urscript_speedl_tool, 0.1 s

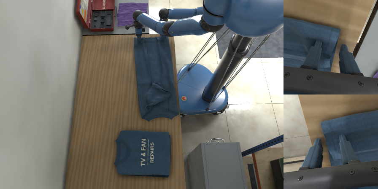R 117 1479 1124, 0 99 -11, 9 -11 -99, 38. L -66 1478 1114, 0 99 -10, -3 10 99, 39. Base. Camera 1499, -3 92 39, 100 3 0

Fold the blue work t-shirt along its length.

speedl(in_tool([-0.001, -0.002, 0.005, 0.00, 0.00, 0.00]), a=5) # right
rq_move(152) # right
speedl(in_tool([-0.002, -0.001, 0.006, 0.00, 0.00, 0.00]), a=5) # left
rq_move(148) # left
set_base([0.000, 0.000, 0.00])
